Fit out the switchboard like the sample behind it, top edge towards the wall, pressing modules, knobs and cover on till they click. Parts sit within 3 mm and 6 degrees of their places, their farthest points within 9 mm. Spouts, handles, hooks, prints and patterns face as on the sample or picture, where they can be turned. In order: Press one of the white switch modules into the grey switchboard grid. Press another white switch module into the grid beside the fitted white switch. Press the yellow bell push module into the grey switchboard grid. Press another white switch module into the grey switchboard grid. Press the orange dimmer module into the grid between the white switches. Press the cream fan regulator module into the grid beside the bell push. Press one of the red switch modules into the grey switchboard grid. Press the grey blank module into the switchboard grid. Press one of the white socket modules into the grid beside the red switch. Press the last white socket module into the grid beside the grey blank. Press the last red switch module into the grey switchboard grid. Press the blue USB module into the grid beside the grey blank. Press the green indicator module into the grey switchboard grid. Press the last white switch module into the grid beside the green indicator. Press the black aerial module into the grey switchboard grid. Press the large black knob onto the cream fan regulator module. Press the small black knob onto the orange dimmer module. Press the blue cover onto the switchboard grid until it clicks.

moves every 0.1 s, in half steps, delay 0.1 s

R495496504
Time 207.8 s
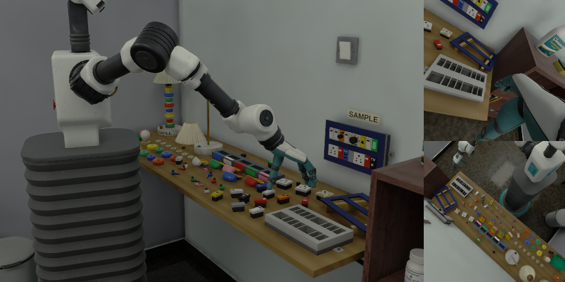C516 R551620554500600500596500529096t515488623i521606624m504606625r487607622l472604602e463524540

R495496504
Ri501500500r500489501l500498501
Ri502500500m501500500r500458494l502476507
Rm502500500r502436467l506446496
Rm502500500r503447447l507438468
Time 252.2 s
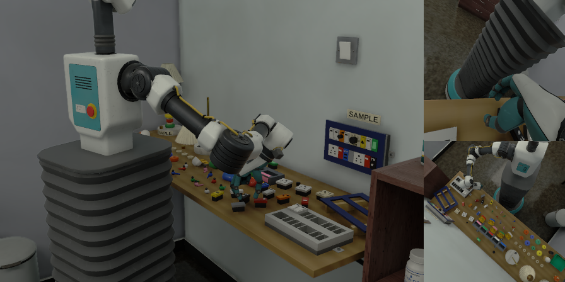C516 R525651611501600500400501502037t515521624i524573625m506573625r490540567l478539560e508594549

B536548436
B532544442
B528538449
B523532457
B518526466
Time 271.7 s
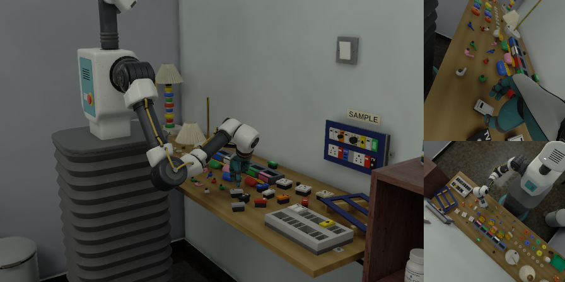C516 R520658661500600499484501599037t515521625i524573626m506573625r490540566l478539559e463626594

R499538504
R499528502
R500520500
R500514500
hold
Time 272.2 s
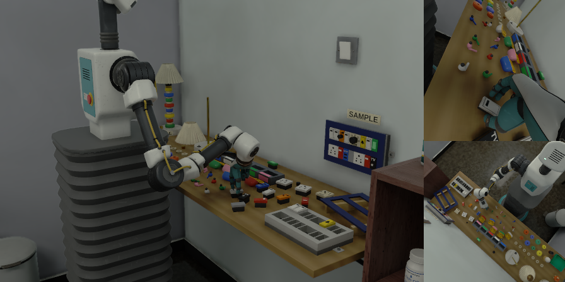C516 R520666662500600500484500599037t515521625i524573626m506573625r490540566l478539559e460629598

R499500502
hold
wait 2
Rt500505500i500494500m500495500
hold
Rt500505500i500494500m500495500
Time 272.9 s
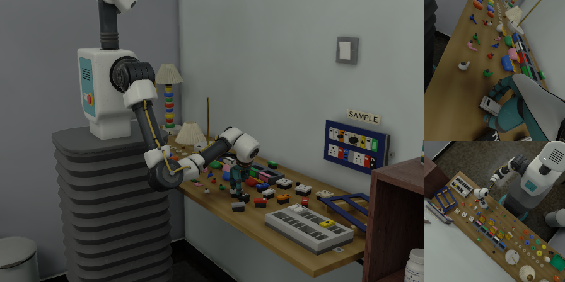C516 R520667662500600500484500599035t515522625i524572626m506572625r490540566l478539559e460629599

Rt500505500i500494500m500495500
Rt500504500i500494500m500495500
Rt500505500i500494500m500495500
Rt500500499i499499500m500495500
Rt501505499i499497499m500499499
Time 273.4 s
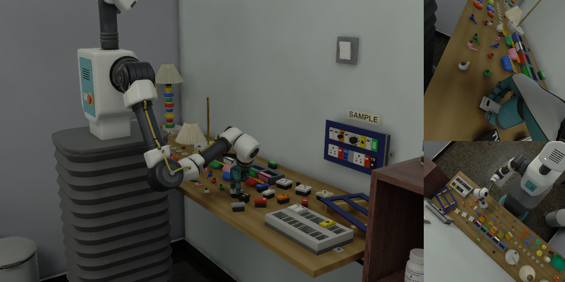C516 R520667662500600500484500599021t515527625i525563626m506564626r490540566l478539559e460629599

Rt501511497i499495498m500497498r500500498l501500498
Rt501517495i499492497m500496497r500500497
R499488502t501516496m500494498l501501497
R499470502r500500497
R499448502i498492498r500500497l501500498
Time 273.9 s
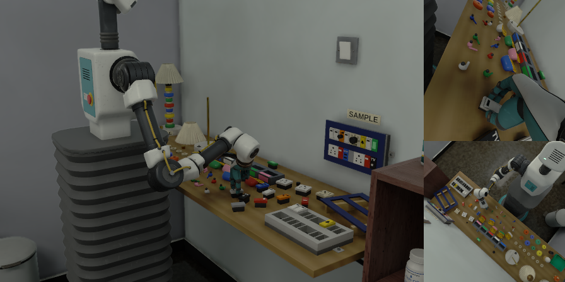C516 R520666662500600499484501599019t514529624i524563625m506564625r490540563l479539557e460629598

R499432502t502514496l500500498
R503430497500506500500r500500497l500500498
R513444486500518500500
R523466472501532502500i499491497r500501497l500501498
R532482461502546501500
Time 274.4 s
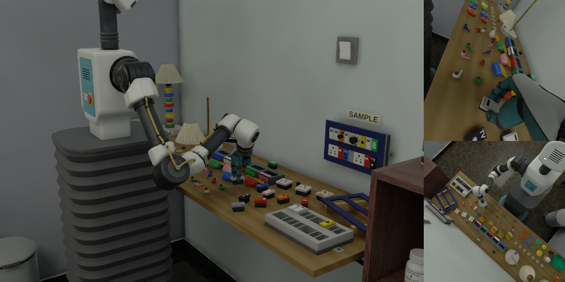C516 R521652660500600499489501599019t515529624i523563626m506564625r490540560l479540554e466623590

R541490455502558499500
R542494452499560498500m499493497r500501498l500501498
R542496452499560498500
R543498454500560500500
R543498454500562500500i499492498m500494498r500501499
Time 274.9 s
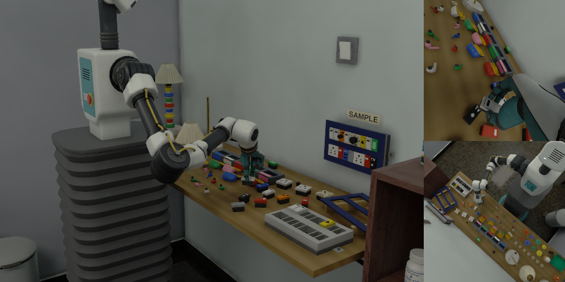C516 R531650649500600500536500593019t515529624i524562625m506563625r490541557l478542551e467608571

R543498454500562500500
R542498452499562498500
R542500452498560501500
R542500452498560501500
R544498451500562500500
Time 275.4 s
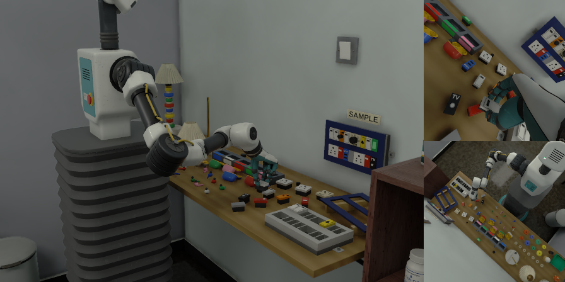C516 R542650636500600500578500562019t515529624i524563626m506564625r490542556l478542551e466601564

R542498452499562498500
R543498454499560498500
R543498454498560501500
R542498452498562501500
R542498452498562501500
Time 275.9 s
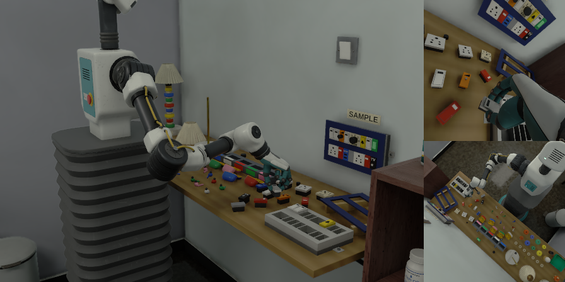C516 R553650623500600501599500514019t515529624i524563626m506564625r490542556l478542551e465607569

R542498452500562500500
R544498451500560500500
R542498452498560499500
R543496454498560499500
R541496455498560501500
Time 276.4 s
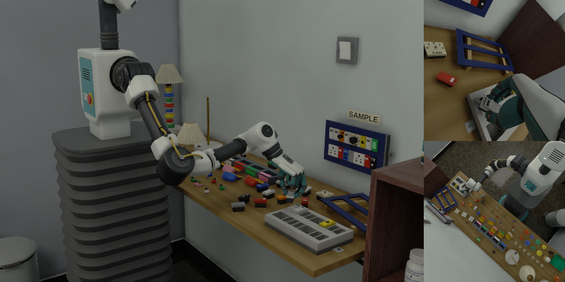C516 R564650610500600501592500461019t515529624i524563626m506564625r490542556l478542551e471615582

R541498455498558501500
R538504458498556501500
R531514464500548500500
R523524472500536500500
R514524483498522501500
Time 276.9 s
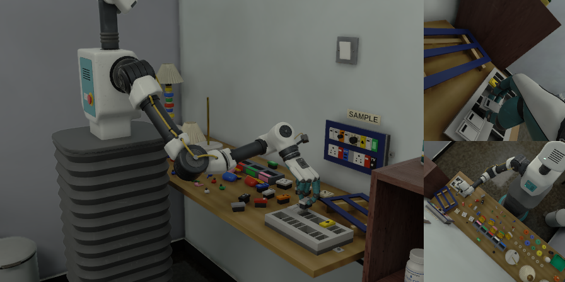C516 R574651599500600501562501422019t515529624i524563626m506564625r490542556l478542551e481618597

R505512494
hold
R498496501499500498500
hold
hold
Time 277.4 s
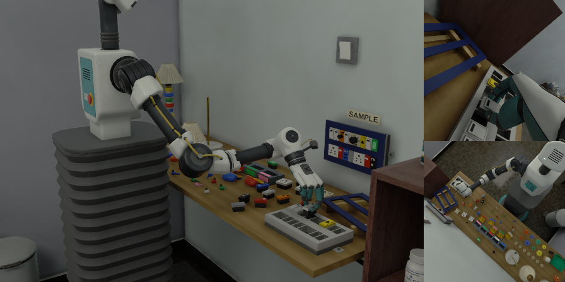C516 R577655596500600500554500416019t515529624i524563626m506564625r490542556l478542551e484618601

hold
hold
hold
R498494499
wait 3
R499498502500504500500
